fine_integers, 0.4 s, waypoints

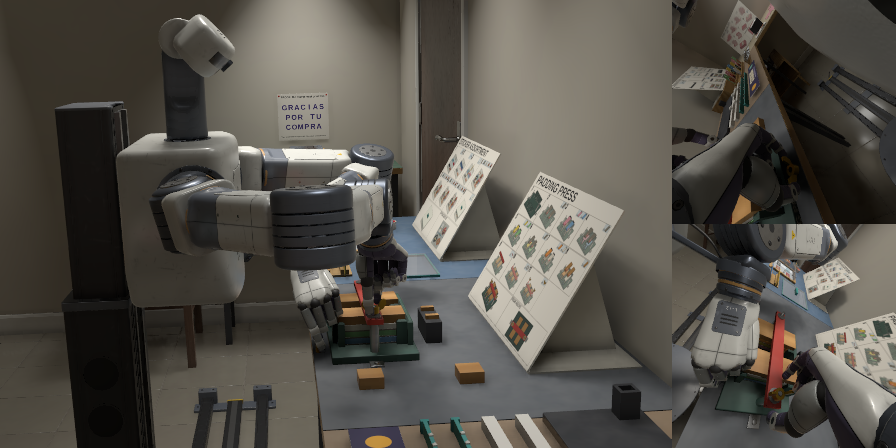R 357 -106 901, -1 0 -100, 32 95 0, 33, tips 15 14 125, 15 80 125, 6 44 74, -10 40 66, -22 39 59. L 265 -59 824, 24 1 -97, -5 100 0, 24, tips 15 -20 124, 15 -74 125, 6 -44 67, -10 -40 59, -21 -39 54. Base. Camera 213 -1449 1328, 6 98 -21, 100 -7 -3
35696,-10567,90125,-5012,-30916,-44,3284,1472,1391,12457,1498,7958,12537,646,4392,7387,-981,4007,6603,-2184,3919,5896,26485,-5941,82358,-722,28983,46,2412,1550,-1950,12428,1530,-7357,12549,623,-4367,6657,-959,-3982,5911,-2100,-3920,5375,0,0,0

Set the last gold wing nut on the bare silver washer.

35883,-10836,91592,-2295,-30995,-837,3280,1490,1372,12430,1465,8029,12557,648,4398,7359,-977,4017,6572,-2169,3914,5918,26741,-5643,86083,926,29853,-83,938,1621,-2811,12313,1612,-6487,12421,623,-4418,6332,-962,-4086,5758,-2095,-4019,5213,1,5,-4
